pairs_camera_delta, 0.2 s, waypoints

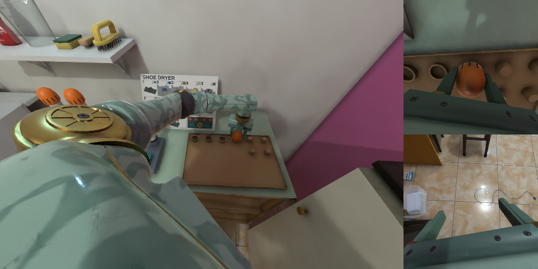R 95 1025 269, -4 97 22, -97 1 -23, 110. L 189 6 745, 0 66 75, 94 25 -22, 52. Base. Head 50 49. Camera 1394, 0 -66 -75

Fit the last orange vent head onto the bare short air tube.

R: position x=+0 y=+0 z=+0 | L: position x=+0 y=+1 z=+0 rotation rx=+0.0 ry=+0.0 rz=+0.0 grip=-10 | base forward=+0 left=+0 turn_left=+0.0
